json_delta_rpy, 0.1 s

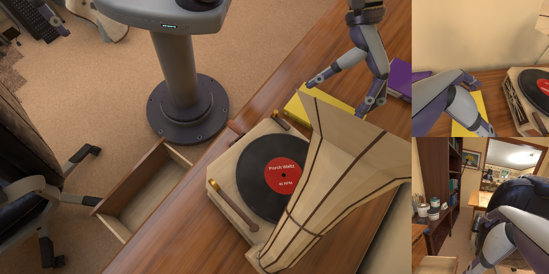R 486 -30 1010, 43 25 -87, 76 -63 19, 106, tips 16 -12 136, 28 115 137, 6 116 138, -18 116 134. L 366 585 873, 49 -33 -81, -32 -93 18, 106, tips 16 11 136, 28 -114 138, 5 -114 138, -18 -115 134. Camera 723 420 1320, -38 -17 -91, -30 95 -5

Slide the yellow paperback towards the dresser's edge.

{"left": {"position": {"x": -2.5, "y": 9.7, "z": -5.1}, "rotation": {"roll": -0.8, "pitch": 0.0, "yaw": -2.7}, "grip": 0.99}}
